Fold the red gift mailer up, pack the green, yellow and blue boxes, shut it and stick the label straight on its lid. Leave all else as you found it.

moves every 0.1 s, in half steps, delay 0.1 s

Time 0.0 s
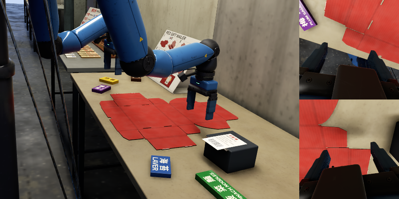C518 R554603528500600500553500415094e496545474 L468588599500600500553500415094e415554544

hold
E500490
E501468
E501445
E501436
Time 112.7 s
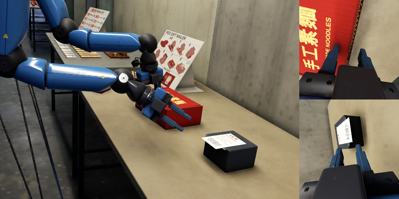C518 R537595482588547491452584475031e408553475 L512605559516598509413518454046e425544570

R526524488522492468500
R520516492517496472500
R512510491509502480500
R510508491507504486500e515502501 Le502500501
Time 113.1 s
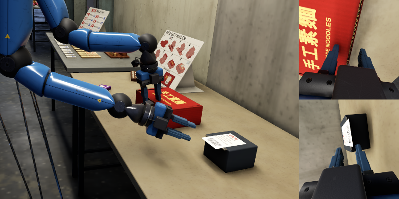C518 R542599479596528502473595486031e411553477 L512605559516598509413518454046e425544570

R508508495505506487500
R510508495505506487500
R510514495507504486500
R517512494511510476500
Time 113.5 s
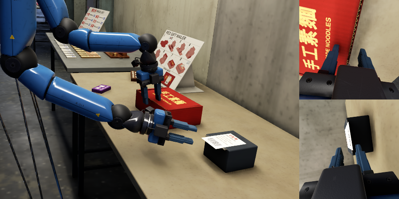C518 R543601478599517499483598492031e415554477 L512605559516598509413518454046e425544570

R523516489512516472500 L500506500
R540512489507512481500 L500494500
R551504493502504494500 L500474500
R544500495 L502446501
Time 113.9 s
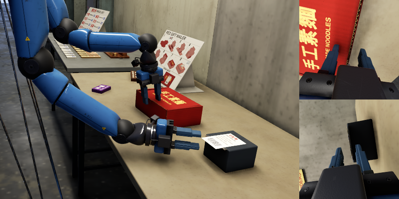C518 R549604476600500492500600499031e428554477 L512604559516598509413518454046e424544570

R527498497500500500470 L500434500
R511498498 L498456499
hold
hold
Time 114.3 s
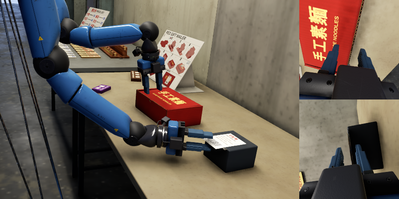C518 R556604475600500492500600500027e436553478 L512594559516598508413518454046e425544570

hold
hold
hold
hold
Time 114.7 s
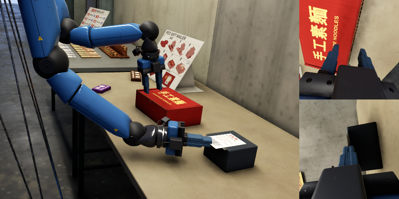C518 R556604475600500492500600500000e436553478 L512594559515598508413518454046e425544570

hold
hold
R501500503
hold
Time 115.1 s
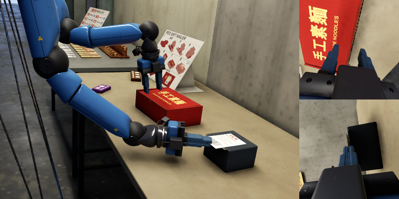C518 R556604475600500492500600500000e436553478 L512594559515598508413518454046e425544570

hold
R497494503 L503498499498502499460
R486470503 L514488490499516497460
R469448510 L531476479500530494460
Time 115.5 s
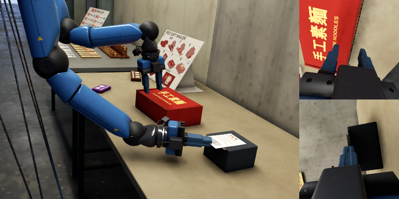C518 R556604475600500491500600500000e436553478 L512593559516598508413517454046e425544570

R452436532501498496500 L549472477502540484461
R444436560503496492500 L566470483501542475500
R448456590503496492500 L583470507497512478500
R455480611500494494500 L591470535496478488500
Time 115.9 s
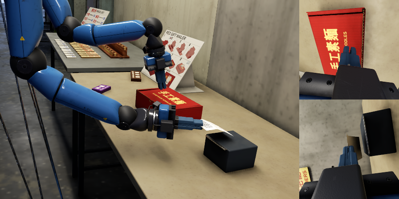C518 R547591482600498493502600501000e419554477 L523588555528596503406528480002e429542569

R459492617499494497500 L572476565496464505500
R459496619498496499500 L545482582498464518500
R457496618495498502500 L513488575500474523500
R453492617494498504500 L491492559499486519500
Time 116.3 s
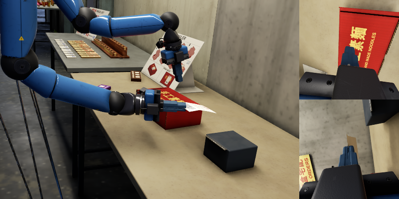C518 R537588507600496496504600501000e416554474 L538583568525597507412525459000e444531572

R453492617494498506500 L488496532500494511500
R457492618492500510500
R461496618491500512500
R469498621493500514500
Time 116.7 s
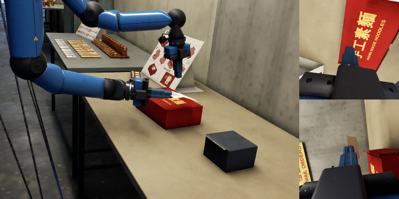C518 R526586533600501497499600496000e422554478 L537582576515599508413517454000e448527575

R482500619494502517500
R491502612493500519500
R499502591496500516500
R503502567498500512500
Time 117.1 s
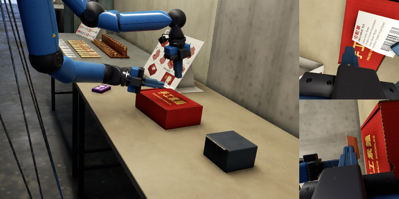C518 R522586559599513496487599491000e429552494 L537582576515599508413517454000e448527575

R502500537
hold
hold
R501500498 L500498500
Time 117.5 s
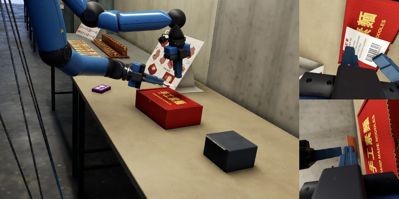C518 R522587568598518495482598489000e432550502 L537582576515599508413517454000e448527575

hold
hold
R496508499502494501500 L501506503500498500500
R491518497502490501500 L501516503500496500500
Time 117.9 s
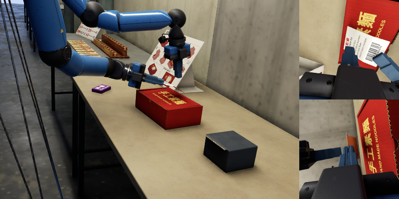C518 R522587568598518496482598490000e432550502 L537582576515599508413517454000e448527575

R491526495 L500526500
R493528495 L496534499
R492528497 L494542498
R492530497 L494548498
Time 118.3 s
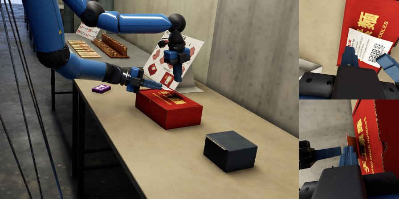C518 R521592567598518500482598490000e432550500 L537587576515599508414517452000e449527575

R493528495 L494548498
R495522496 L495546496
R496512499 L497538497
L498530499
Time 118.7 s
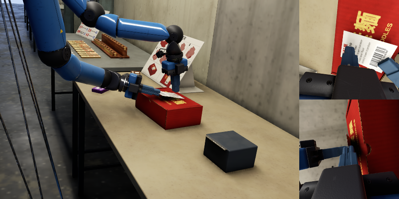C518 R519598566598518500482598490000e432550502 L536598575515599508414517452000e449527575

L498522499
R500500500500500500513 L500514500
L500512500
hold
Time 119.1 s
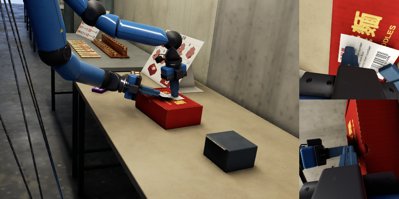C518 R519599566598518500482598490000e432550502 L536603575515598508414517452000e450525575

hold
R498500499
R487498500
R477494500
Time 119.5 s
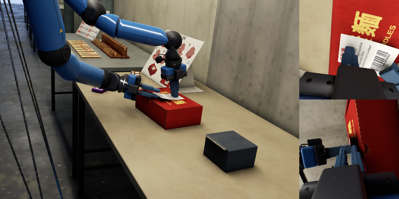C518 R518598566598518500482598490013e432550502 L536603575515598508414517452000e450525575

R470494500
R472492496499500502540 L498508499
R484482473497500501540 L494496498
R496476445499500504540 L488482493500500500500
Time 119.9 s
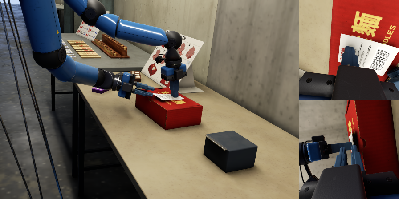C518 R512597566598519500482598489013e429551498 L536603575515598508414517452000e450526575

R502478420496502511540 L470482483
R499484404491504518540 L453494472
R497488403492502523537 L461512479
R497492409492502523500 L480522491
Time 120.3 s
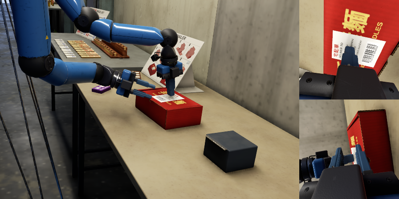C518 R512593549596527498473595486037e423554481 L530600572515598508414517452000e441533573

R501494428492504516500 L494520498
R502496448493504512500 L500512500
R501500473497502508500 L496496499
L489484496
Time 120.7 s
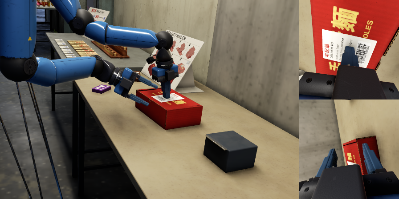C518 R511591533591540495459589481060e416554469 L527603570516598508414518452000e439535573

L470484483
R500498500 L451496471
L457510478
L478520490
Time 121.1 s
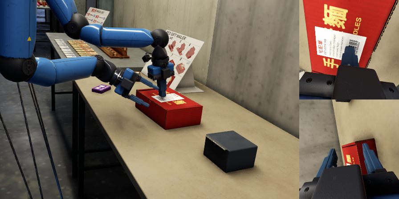C518 R512591532591541494458589481060e416554469 L521601567515598508414517452000e432540572

L495520496
L500514500
L500514500
hold
hold
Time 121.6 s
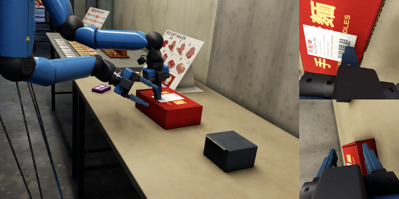C518 R511591532591541494459589481060e416553469 L518603565516598509414518452000e430541572

hold
hold
R504502499
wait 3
L502498501
L501480504501500498540
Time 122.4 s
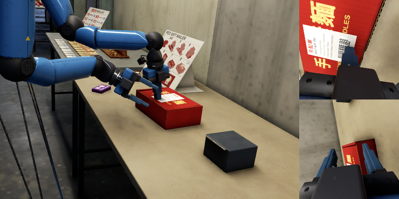C518 R512591532591541494459589481060e416554469 L518603565515598509414518452000e430541572

R503500499 L495450519503500492540
L485424535507500486540
L478410548511500483540
L476406553511500481540
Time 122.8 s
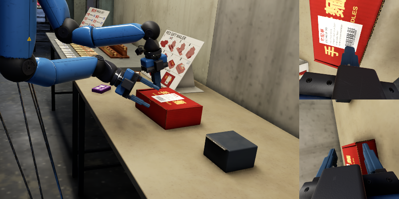C518 R512591531591541494458589481060e416554469 L516591571523597512415526453006e425544573

L482422544508500484540
L491446531506500489532
L498472516
L500492506503500499500
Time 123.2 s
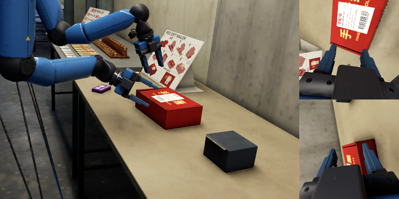C518 R512591532591541494458589481060e415554469 L513576579533593517419537455060e418547575

hold
L498498499
hold
hold
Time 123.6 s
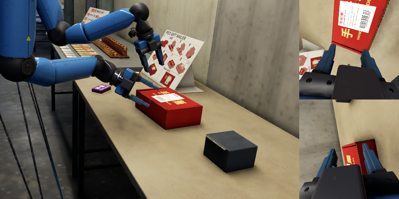C518 R512591532591541494458589481060e415554469 L513575580533593518419538455059e418547575

hold
hold
hold
hold
hold
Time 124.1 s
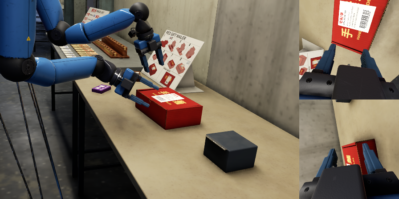C518 R512591532591541494458589481060e415554469 L513575580533593518419538455059e418547575

hold
hold
hold
hold
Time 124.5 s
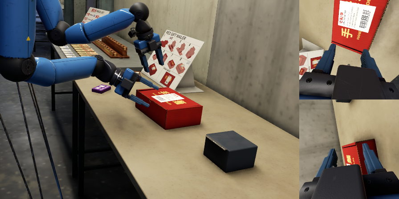C518 R512591532591541494458589481060e415554469 L512575580533593518419538455059e418547575

hold
hold
hold
hold
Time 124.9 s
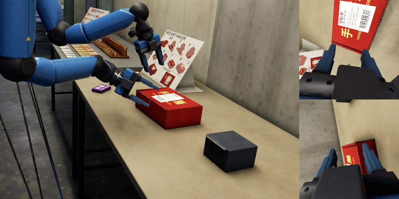C518 R512591532591541494458589481060e415554469 L513575580533593518419538455059e418547575

done
